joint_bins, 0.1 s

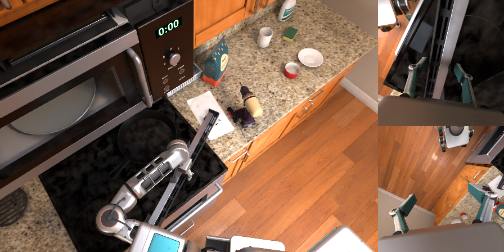R joints 165 17 -142 56 -101 164 127, 453 -289 530, 0 0 -100, 0 100 0, 144. L joints 121 77 -119 117 128 -104 51, 441 452 35, 0 0 -100, 34 94 0, 84. Torso joints 278. Camera 58 347 1276, 46 7 -89, 13 -99 -1

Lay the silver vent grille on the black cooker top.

128 128 128 128 128 128 128 255 128 128 128 128 127 128 128 148 128
